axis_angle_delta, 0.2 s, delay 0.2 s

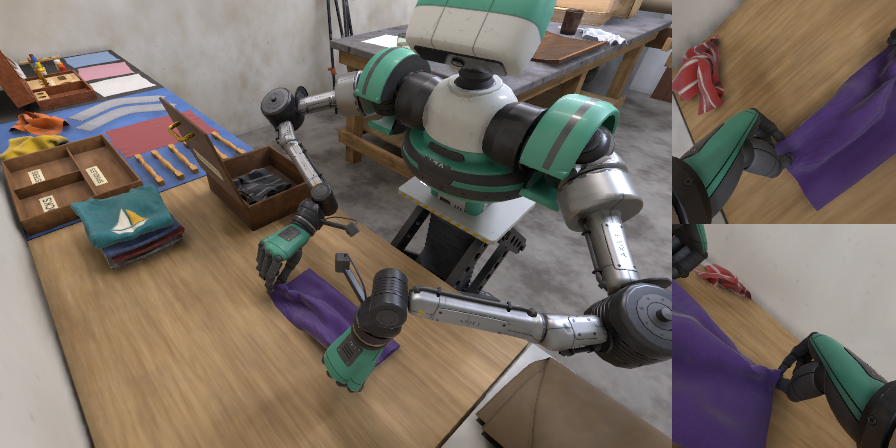R 492 -111 29, 48 7 -87, 86 15 48, 0, tips 14 37 123, 16 57 125, 6 43 71, -10 40 63, -21 40 56. L 480 130 27, -44 -8 -90, -89 18 42, 0, tips 15 -36 124, 16 -59 125, 7 -44 70, -10 -41 63, -21 -39 57. Base. Camera 749 384 641, -51 -59 -63, -75 66 0

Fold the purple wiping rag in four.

right position: -0.1 -1.6 0.3; rotation: -0.08 1.00 0.04 0.7; gripper: 1.3; thumb: 0.1 -1.2 0.1; index: -0.2 0.9 0.1; middle: 0.0 0.1 0.4; ring: 0.0 0.0 0.2; little: 0.0 0.0 0.3
left position: 1.3 0.0 0.8; rotation: -0.39 -0.92 0.00 1.6; gripper: 1.3; thumb: 0.1 1.1 0.1; index: -0.1 -0.9 0.0; middle: 0.0 0.0 0.4; ring: 0.0 0.0 0.3; little: 0.0 0.0 0.2
base: 0.0 0.0 0.0
